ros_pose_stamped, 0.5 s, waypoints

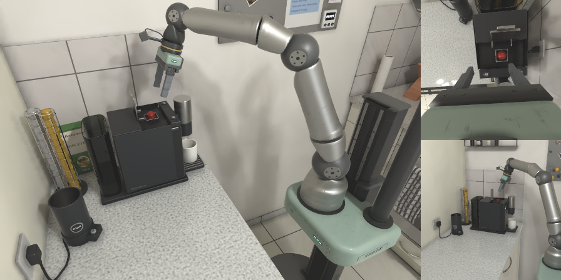R 501 -334 1279, 35 0 -94, 1 -100 0, 80. Camera 675 500 1629, -32 -77 -55, -92 39 -1
pose: {position: {x: 0.5011, y: -0.3343, z: 1.2794}, orientation: {x: -0.984, y: -0.006, z: -0.180, w: 0.000}}
gripper: {position: 0.0799}

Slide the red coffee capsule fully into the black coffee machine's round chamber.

finished: true
